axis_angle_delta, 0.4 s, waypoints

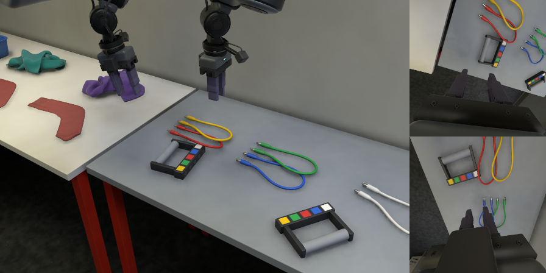R 351 -264 1041, 0 0 -100, 97 25 0, 25. L 190 -66 1048, 9 -19 -98, 41 -89 21, 46. Base. Camera -394 -994 1589, 57 61 -55, 71 -70 -4

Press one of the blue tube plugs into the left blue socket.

right position: -0.1 0.0 0.0; rotation: 0.52 0.85 0.12 0.1
left position: -0.1 0.0 0.0; rotation: 0.50 0.86 -0.06 0.1
base: 6.3 -4.3 -4.6
